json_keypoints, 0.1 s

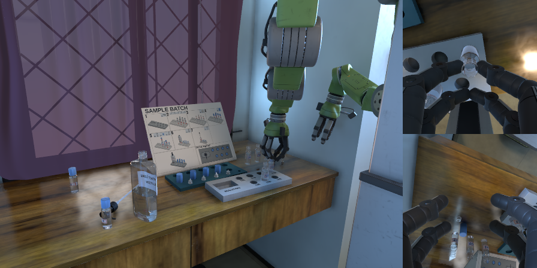R 360 -301 919, 18 9 -98, -44 90 0, 48, tips 18 -32 147, 18 32 147, -18 32 147, -18 -32 147. L 423 -114 843, 3 0 -100, -23 -97 -1, 12, tips 18 14 146, 18 -14 146, -18 -6 143, -18 7 143. Base. Camera -347 646 1206, 85 -47 -25, -48 -88 1
{"right": {"points": [337.5, -312.1, 1036.6, 374.6, -332.0, 919.2, 344.6, -270.5, 919.2], "thumb": [18.4, -32.2, 146.6], "index": [18.4, 32.2, 146.5], "middle": [-18.4, 32.2, 146.5], "ring": [-18.4, -32.2, 146.5]}, "left": {"points": [419.9, -113.7, 963.2, 419.4, -129.1, 843.2, 426.6, -98.1, 843.4], "thumb": [18.4, 13.6, 145.9], "index": [18.4, -14.3, 146.0], "middle": [-18.4, -6.1, 143.5], "ring": [-18.4, 6.7, 143.4]}, "base": [0.0, 0.0, 0.000]}

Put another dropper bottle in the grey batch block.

{"right": {"points": [356.1, -306.9, 1033.8, 389.6, -323.4, 915.9, 363.7, -269.8, 916.1], "thumb": [18.4, -27.2, 146.6], "index": [18.4, 27.2, 146.5], "middle": [-18.4, 27.2, 146.5], "ring": [-18.4, -27.2, 146.5]}, "left": {"points": [419.8, -113.7, 963.2, 420.6, -123.4, 843.1, 425.2, -103.9, 843.3], "thumb": [18.4, 11.1, 145.4], "index": [18.4, -10.3, 145.0], "middle": [-18.4, -4.6, 143.0], "ring": [-18.4, 5.2, 142.9]}, "base": [0.0, -0.1, 0.000]}
